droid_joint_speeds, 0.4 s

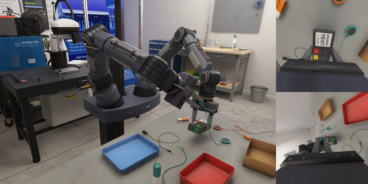R joints 10 40 9 64 30 66 -3, 633 -140 248, 24 77 -59, -13 -58 -81, 13. L joints -19 54 -4 74 -7 54 118, 567 25 69, 2 -18 -98, 99 13 0, 60. Torso joints 478. Base. Camera 957 -702 503, -71 62 -33, 66 75 0

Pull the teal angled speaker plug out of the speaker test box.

[0.01, 0.00, -0.01, -0.02, 0.01, 0.01, 0.03, 1.00, -0.19, 0.30, -0.20, -0.17, -0.17, 0.10, 0.21, 0.55, 0.000, 0.000, 0.000, 0.000]
